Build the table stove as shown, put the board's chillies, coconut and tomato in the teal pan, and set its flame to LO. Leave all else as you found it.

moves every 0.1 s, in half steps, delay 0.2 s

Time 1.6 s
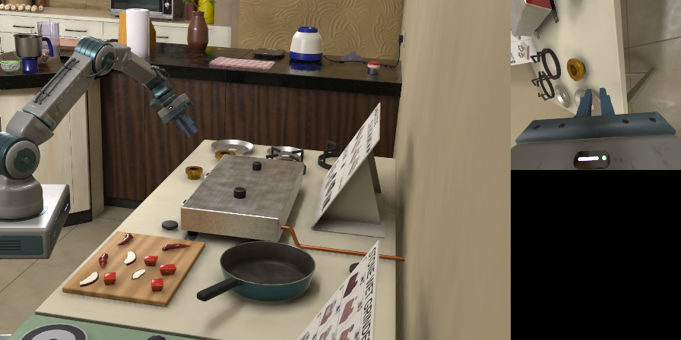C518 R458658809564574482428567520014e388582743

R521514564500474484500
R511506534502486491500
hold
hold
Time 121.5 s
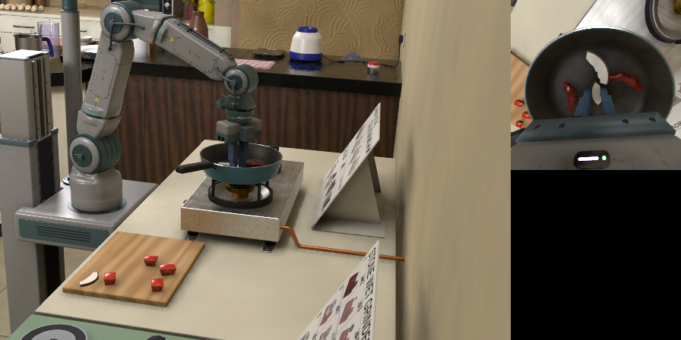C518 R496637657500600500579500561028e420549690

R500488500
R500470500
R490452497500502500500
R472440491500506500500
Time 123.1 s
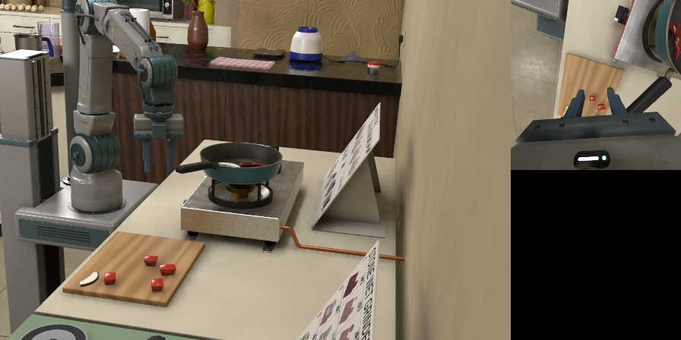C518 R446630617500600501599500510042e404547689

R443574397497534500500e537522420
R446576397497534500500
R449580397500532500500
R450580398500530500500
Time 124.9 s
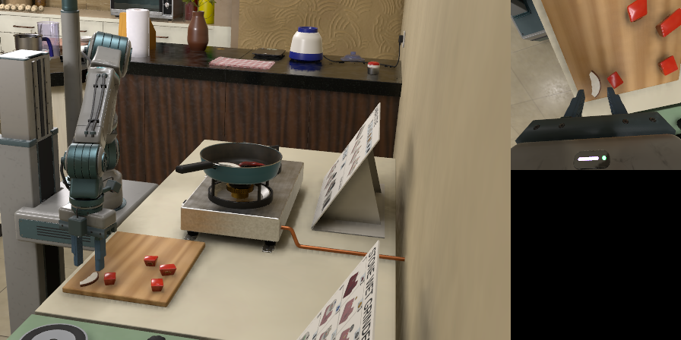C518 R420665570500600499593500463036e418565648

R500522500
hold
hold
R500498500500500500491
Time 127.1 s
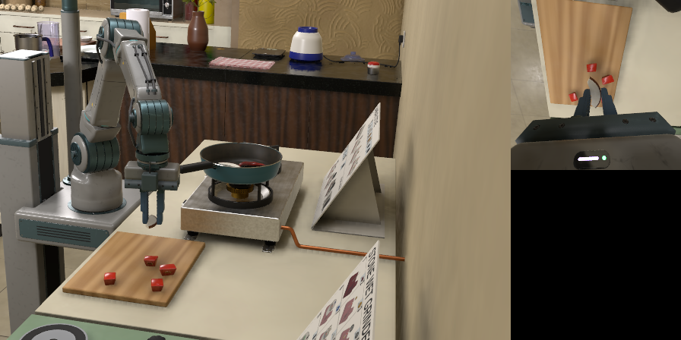C518 R454642587500600500600500502020e422557663

R601442582500456500500
R596444585502456501500
R594448591502456501500
R591454594501458498500
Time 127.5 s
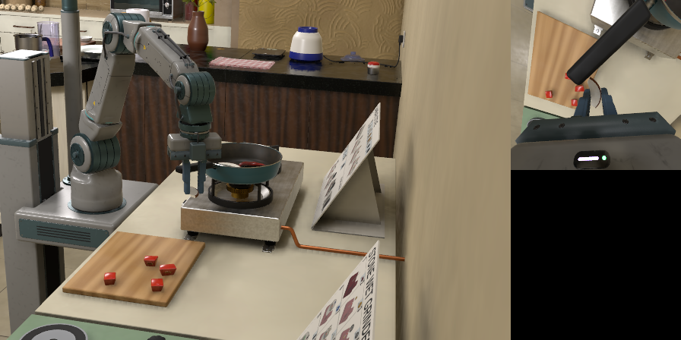C518 R475630602500600499595500531020e424555672

R589460600501458498500
R586464605501460498500
R582478612500462500500
R575494615500466500500
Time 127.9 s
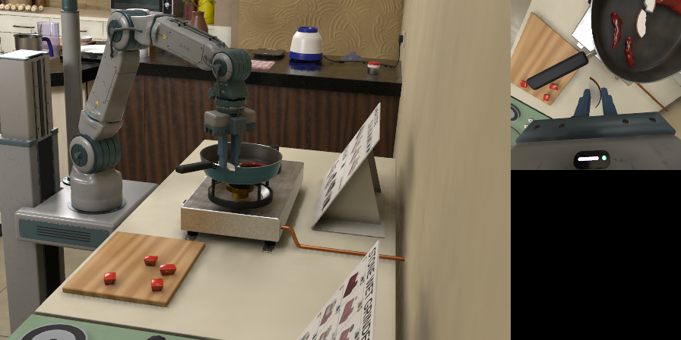C518 R493621622500600500581500558020e426553678

R561524604500470500500
R546550584500474500500
R527568554501480498500
R512572527501488498500
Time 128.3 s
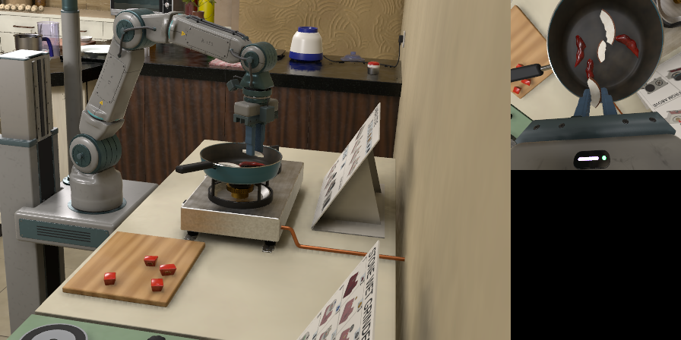C518 R508623645500600499564501577020e430553684

R504560508500494500500
R502544501
R500524500
hold
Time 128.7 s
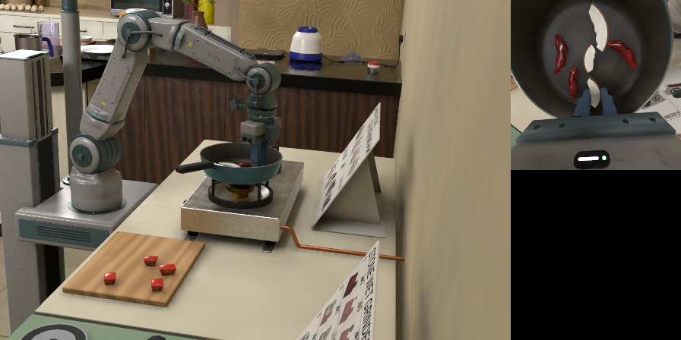C518 R510635649500600500559500581020e432554684

hold
hold
R500500500500500500510
R500500500500500500509
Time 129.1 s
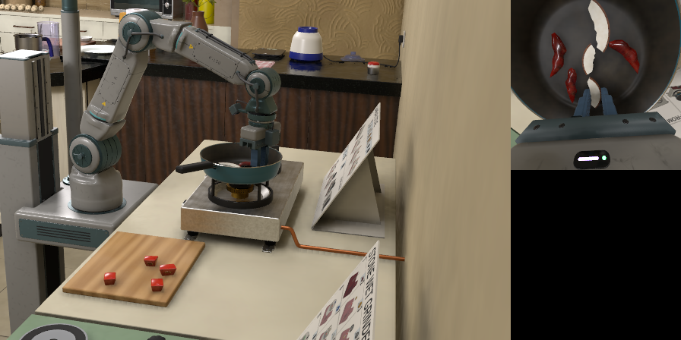C518 R509637649500600500559501581020e432554684

hold
hold
R500496500
R500478500
R500454497
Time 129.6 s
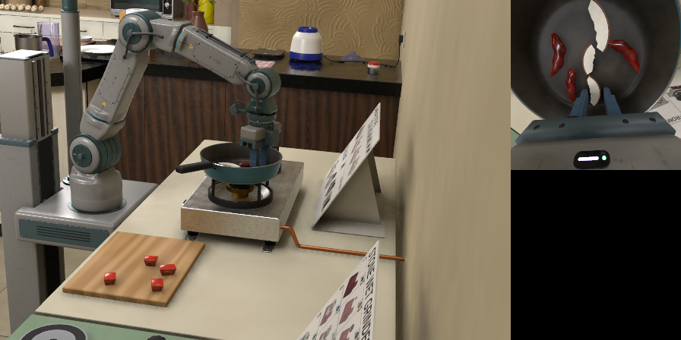C518 R509637649500600500559501581029e432554684

R500424484501492498500
R497408465500486500500
R490422431500480500500
R481454401500476500519
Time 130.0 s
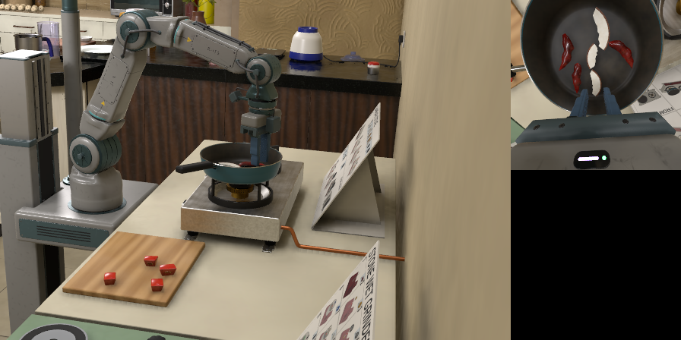C518 R509626647500600500556500583029e431554684

R468494379502472501500
R454524373502468501500
R445546379500466500500e493516441
R436556384498464499500
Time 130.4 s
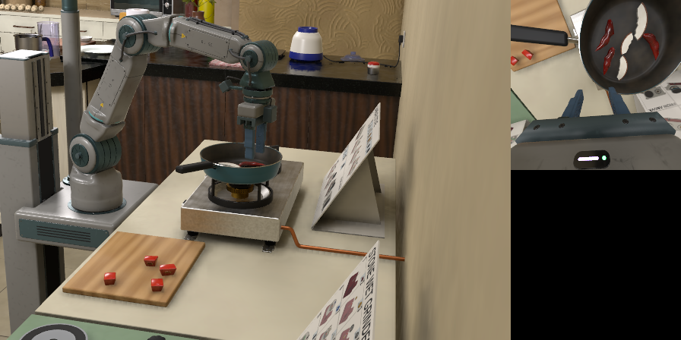C518 R505618627500600500541500591048e432556678

R428564393497462500500
R422570401499462502500
R417576412499464502500
R412580418500466500500
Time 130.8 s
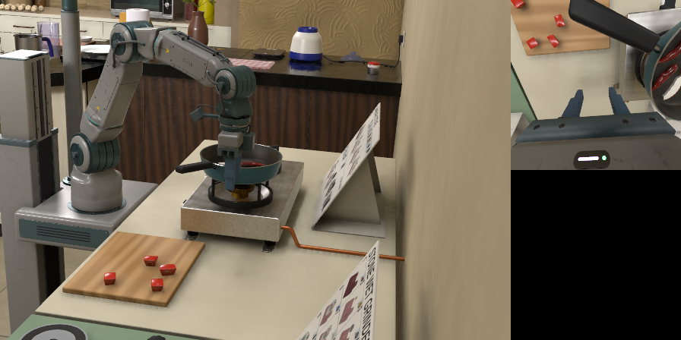C518 R492630604500600500516500599048e430559666

R409582429498466499500
R410584437498468499500
R414584451500474500500
R427580463499478502500
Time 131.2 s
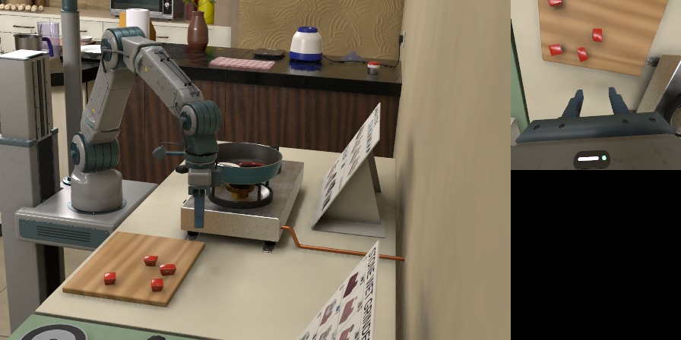C518 R474647588500600500492500600048e426561657

R452564477499486502500
R476544492500492500500
R491522498
hold
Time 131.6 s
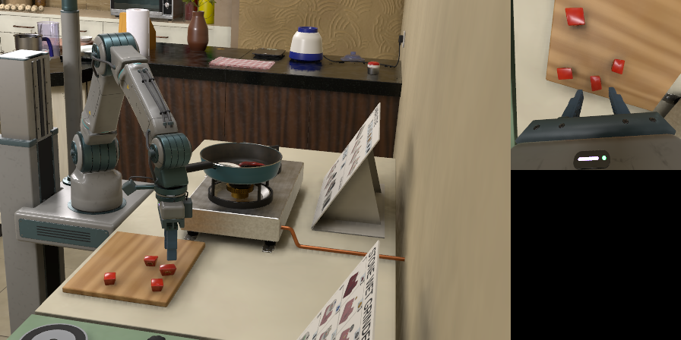C518 R461662581500600501478499598048e422565650

hold
hold
hold
R499518502500496500491
R498536503500494500500
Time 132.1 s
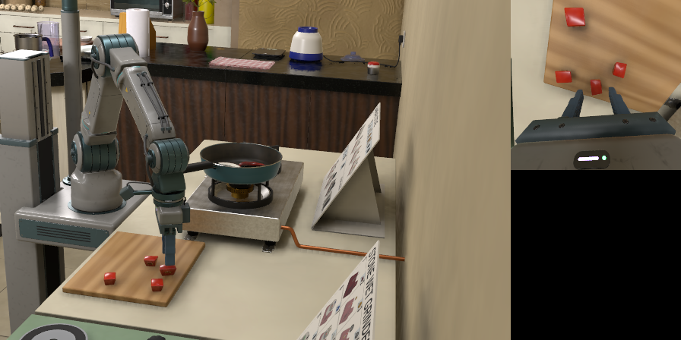C518 R460663581500600500478500598048e422565649

R499546502500494500491
R500536500
R500520500
R499508502
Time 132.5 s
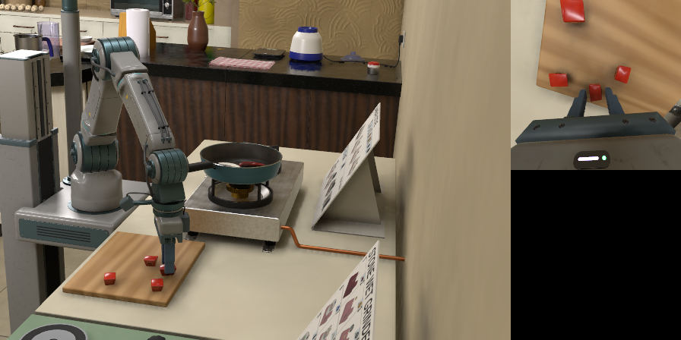C518 R460671581500600500475500597035e423567647

hold
R500500500500498500491
hold
R500500500500500500491
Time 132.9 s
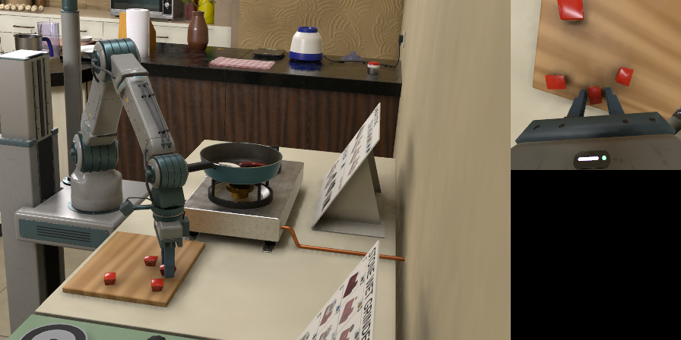C518 R460672582500600500475500597026e423567647

hold
hold
R500500500500500500491
hold
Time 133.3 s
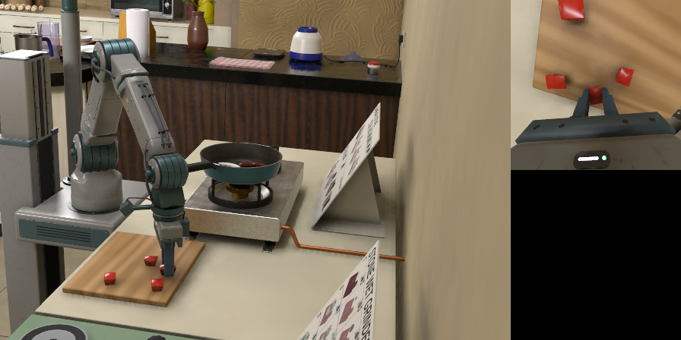C518 R460672582500600500474500597022e423567647

hold
R500480500
R502456501
R511420506500502500500
R524396511500504500500
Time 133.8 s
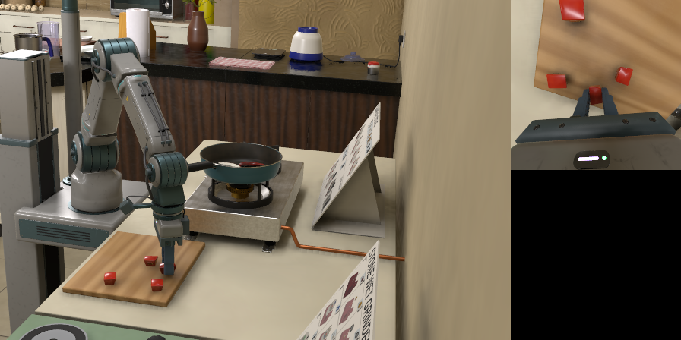C518 R460669581500600500474500597022e422567647

R541384522500506500500
R555386533500508500500
R570394544500508500500
R578404556500508500500
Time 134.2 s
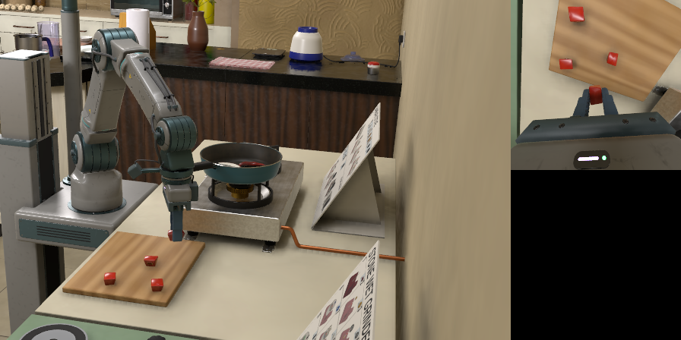C518 R467646586500600500478500598022e422561656

R582416567500508500500
R583426575500510500500
R582438584502510501500
R580448593502510501500
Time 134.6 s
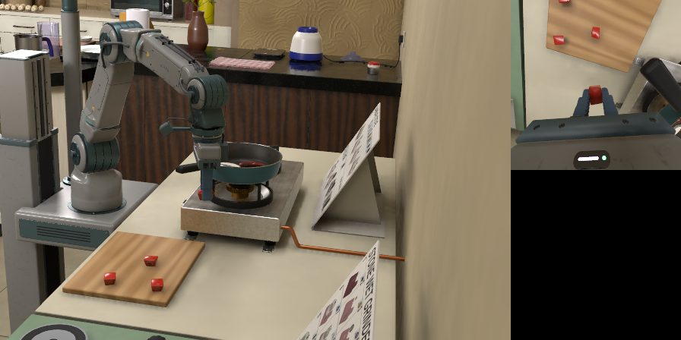C518 R483628599500600499484501599022e425558664

R578460602500508500500
R575470609501508498500
R567484616501508498500
R559494620500510500500
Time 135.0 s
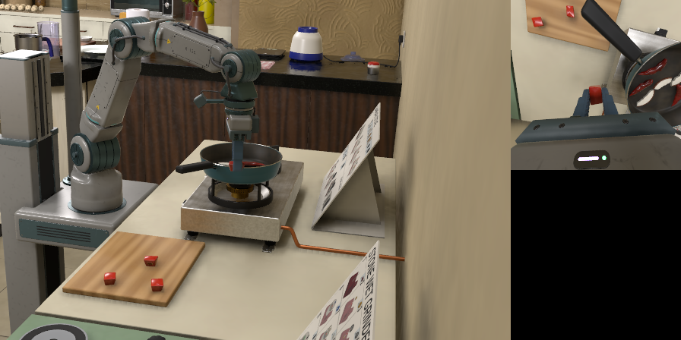C518 R499619619500600500491500600022e429556671

R551508623500508500500
R542522624501508498500
R532538619501506498500
R520546607500506500500
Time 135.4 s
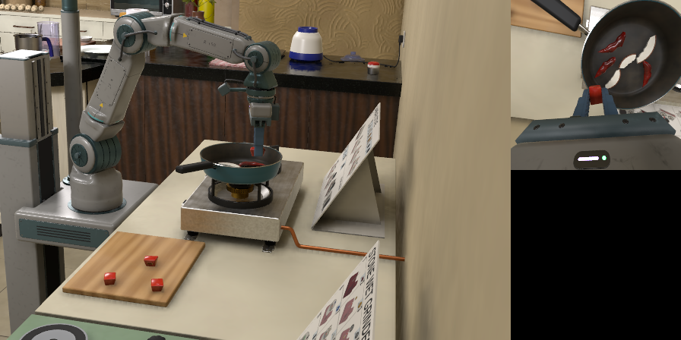C518 R510621643500600500497500600022e430554680

R512554575502504501500
R505556542
R500550516
R499538507
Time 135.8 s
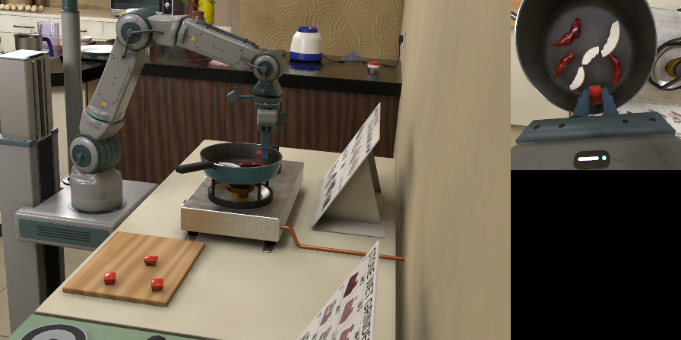C518 R513629659500600500500500600022e430554685

R500520503
hold
hold
R500500497
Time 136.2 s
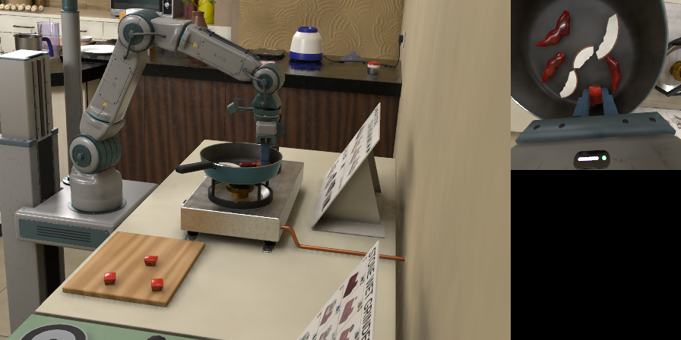C518 R513636661500600500500500600022e432554684

hold
R500500500500500500510
R500500500500500500509
hold
hold
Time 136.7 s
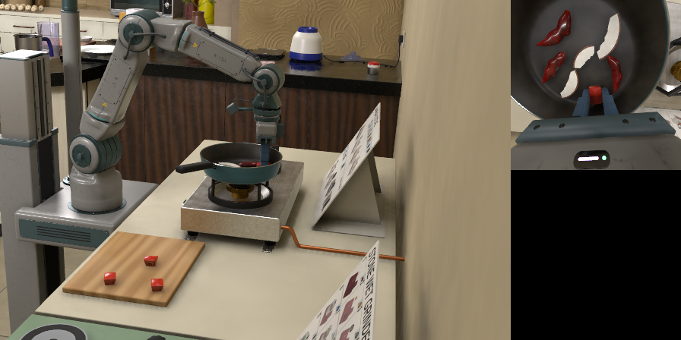C518 R513636660500600500500500600032e432554684

R500490500
R500474500
R497458495500502500500
R488454483500506500500
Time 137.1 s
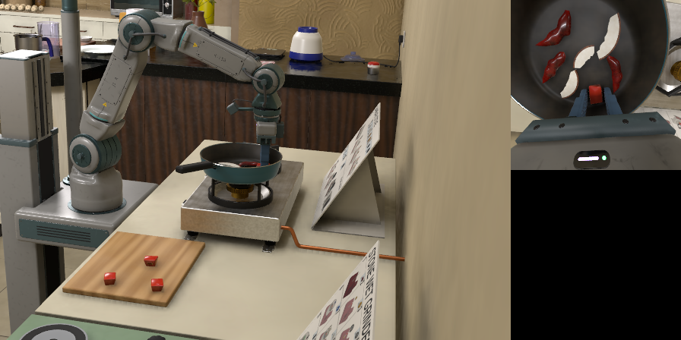C518 R513635660500600500500500600031e431554685

R475452458500514500500
R457454426500524500500
R442460399500534500517
R433472387500540500500
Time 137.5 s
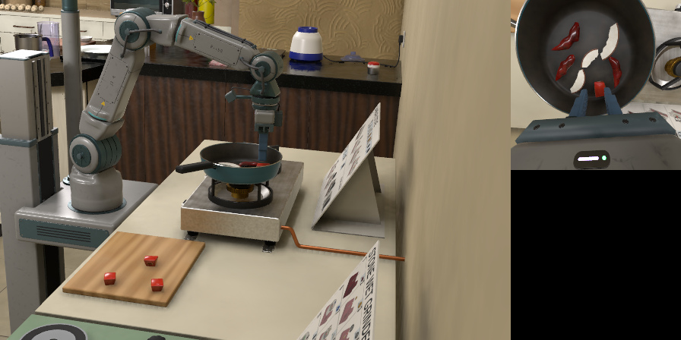C518 R509626655500600500506500600031e427553684

R432486386500544500500
R433498384500546500500
R431508383500548500500
R430520385499550502500
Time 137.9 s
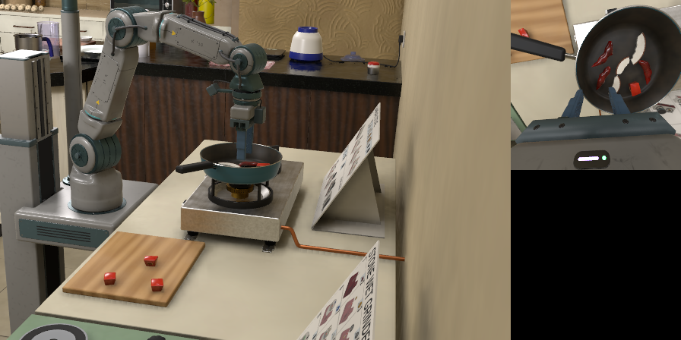C518 R496621632500600500534500594048e424552680

R433532387499552502500
R435540388500552500500
R437550390500552500500e505520445
R437558395500552500500
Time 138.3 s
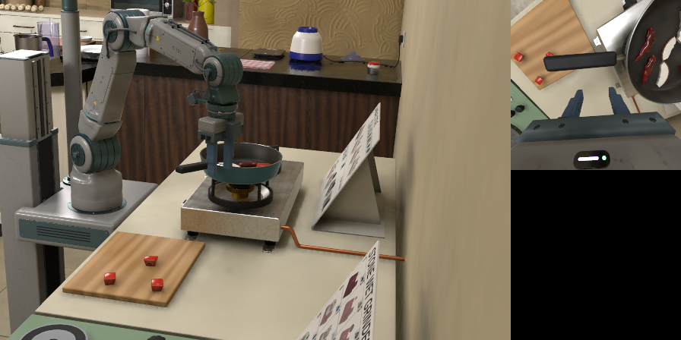C518 R484624612500600500561500579048e424554674

R439566399497550500500
R442572402497548500500
R444580406500546500500
R448586411500544500500
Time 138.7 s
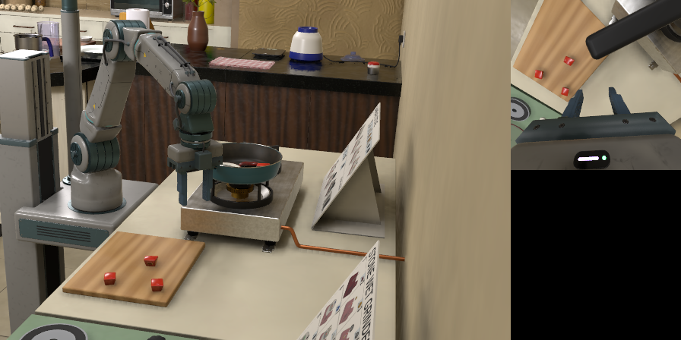C518 R472636590500600501586500552048e426559663

R452586419498538499500
R459582432498530499500
R468568447498522499500
R480548467499514502500
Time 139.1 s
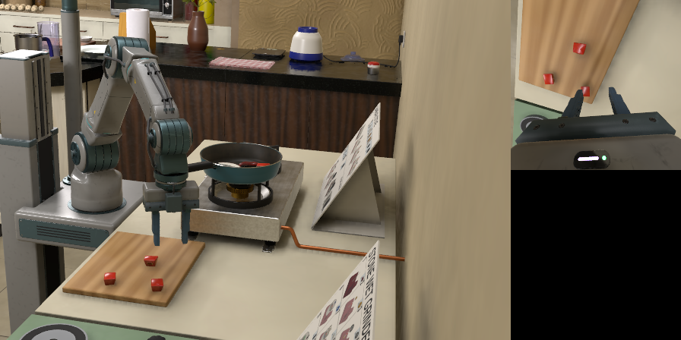C518 R461652572500600501597500524048e429567650

R491524483499508502500
R498508493
hold
hold
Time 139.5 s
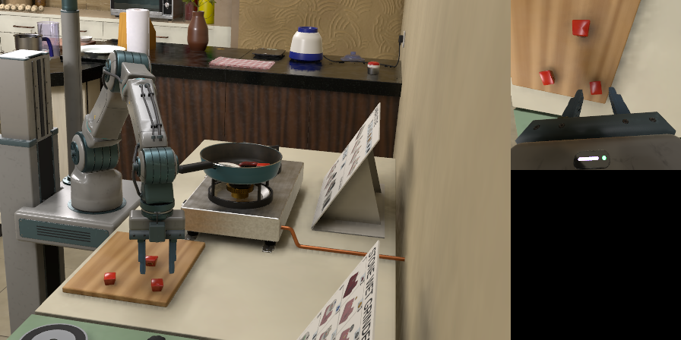C518 R456663564500600500599500512048e430574642

hold
R500520500500500500491
R498536499
R498544499
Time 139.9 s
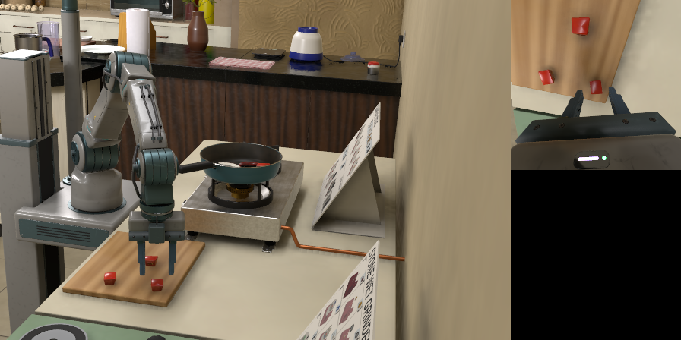C518 R456663564500600500599500512044e431574642

R500536497
R500522500
hold
R502502501500500500497
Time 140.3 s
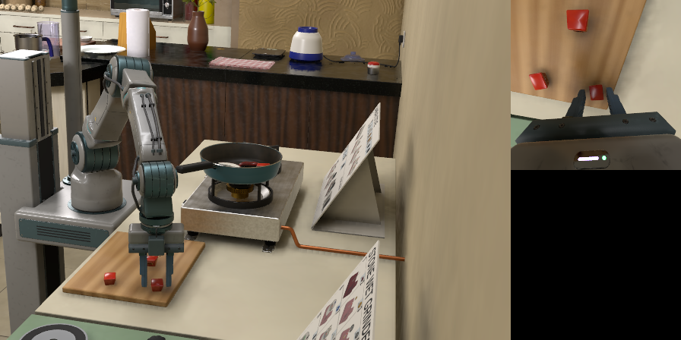C518 R456671563500600500599500512039e432577640

R502500501
R500500500500500500491
hold
R500500500500500500491
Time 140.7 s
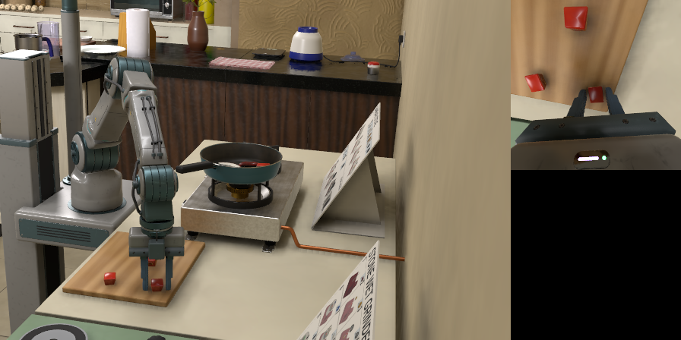C518 R456672564500600500599500512036e432577640

R500500500
R500500500500500500491
hold
R500500500500500500491
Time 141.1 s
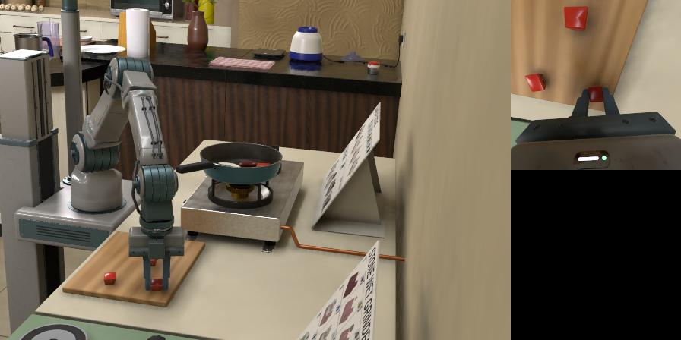C518 R456672563500600500599500512024e432577640

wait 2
R500484500
R502466504
R510446516498496499500
R521436534500490500500
R535422556500484500500
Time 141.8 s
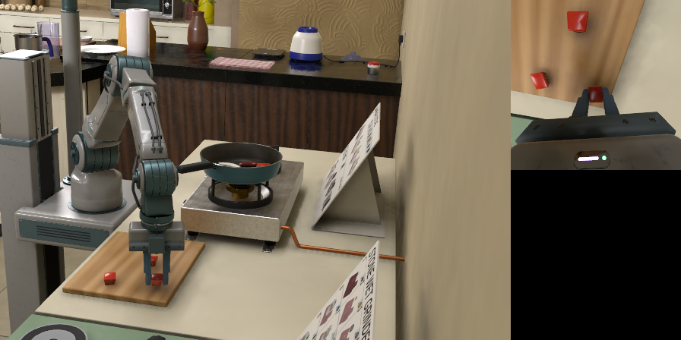C518 R457666565500600500599500512024e431574642

R546414574500482500500
R553410585500478500500
R557416590502476501500
R558422591502472501500
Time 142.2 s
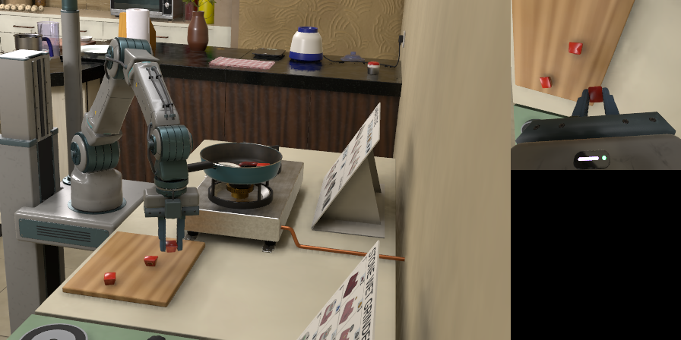C518 R465649578500600499597500525024e429564655

R559426594502472501500
R560430598500470500500
R564434600501470498500
R565440602503470500500
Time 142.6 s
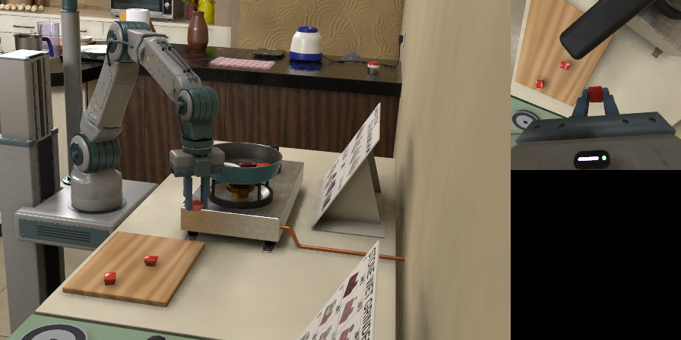C518 R477634597500600499590501543024e427557667

R566446605502470501500
R567456606500472500500
R569464610500472500500
R571478611500474500500
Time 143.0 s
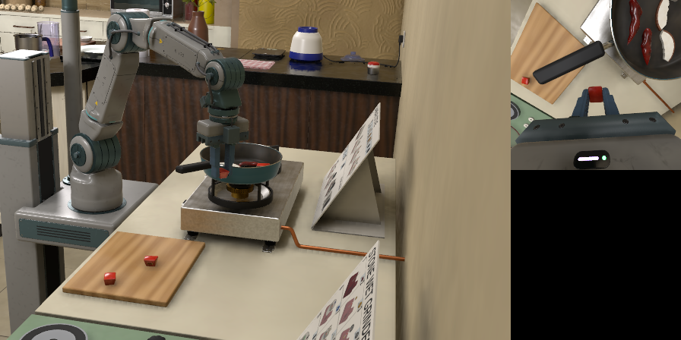C518 R490623618500600500579500561024e426553677

R571492611502476501500
R564516603501478498500
R557536590501480498500
R537556560501486498500
